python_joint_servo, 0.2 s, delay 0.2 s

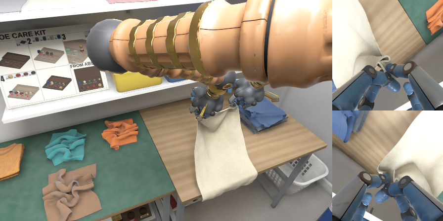R joints 42 63 -113 107 30 -73 -9, 668 -100 296, 44 0 -90, 1 100 0, 2, tips 0 -7 176, -21 0 142, -1 14 177, -72 0 179. L joints 35 76 -122 107 36 -64 4, 670 100 296, 44 0 -90, 1 100 0, 1, tips 0 6 176, -21 0 142, 0 -14 177, -72 0 179. Torso joints 695. Base. Camera 25 507 920, 72 -27 -64, -35 -94 1
right.servo_j([0.735, 1.105, -1.975, 1.874, 0.529, -1.268, -0.150])
right.gripper.move(0.002)
right.move_thumb(0.000, -0.007, 0.176)
right.move_index(-0.021, 0.000, 0.142)
right.move_middle(-0.001, 0.014, 0.177)
right.move_ring(-0.072, 0.000, 0.179)
left.servo_j([0.612, 1.326, -2.132, 1.867, 0.629, -1.114, 0.069])
left.gripper.move(0.001)
left.move_thumb(0.000, 0.006, 0.176)
left.move_index(-0.021, 0.000, 0.142)
left.move_middle(0.000, -0.014, 0.177)
left.move_ring(-0.072, 0.000, 0.179)
torso.move(0.695)
base.move(0.000, 0.000, 0.000)

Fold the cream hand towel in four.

right.servo_j([0.707, 1.063, -1.990, 1.757, 0.450, -1.184, -0.151])
right.gripper.move(0.000)
right.move_thumb(0.000, 0.005, 0.168)
right.move_index(-0.020, 0.000, 0.142)
right.move_middle(0.000, 0.000, 0.170)
left.servo_j([0.584, 1.273, -2.160, 1.756, 0.530, -1.051, 0.091])
left.gripper.move(0.000)
left.move_thumb(0.000, -0.005, 0.169)
left.move_middle(0.000, -0.002, 0.170)
